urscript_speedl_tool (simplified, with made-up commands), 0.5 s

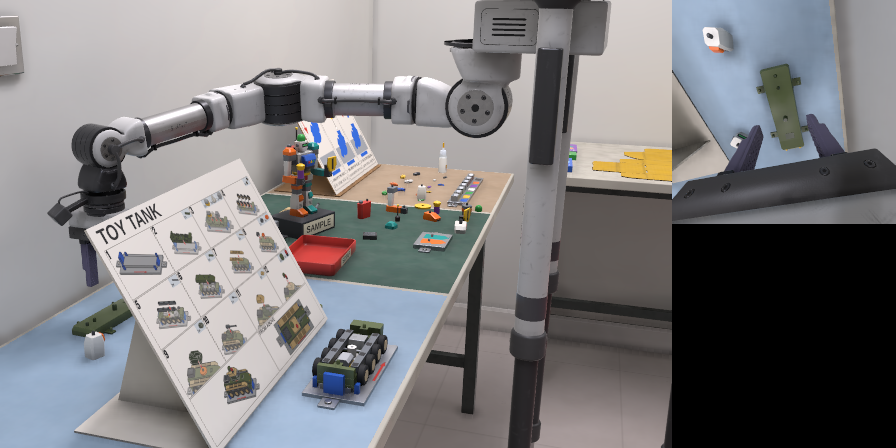R -366 453 1199, 0 100 0, -93 0 36, 61. Base. Camera 520, 0 28 96, 100 -1 0

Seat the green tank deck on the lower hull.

speedl(in_tool([-0.004, 0.002, 0.094, 0.00, 0.00, 0.01]), a=5)
rq_move(113)
set_base([0.000, 0.000, 0.000])
